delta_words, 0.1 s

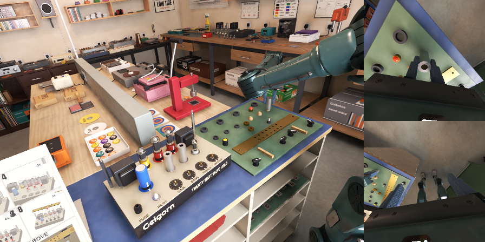R 720 218 822, 0 100 0, 98 0 -21, 110. L 382 478 904, 0 100 0, 90 0 -44, 27. Base. Camera 542, -6 52 85, 99 12 0

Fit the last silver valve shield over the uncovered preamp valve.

R right 0 L left 1 up 26 near 1 close 11 B500500500
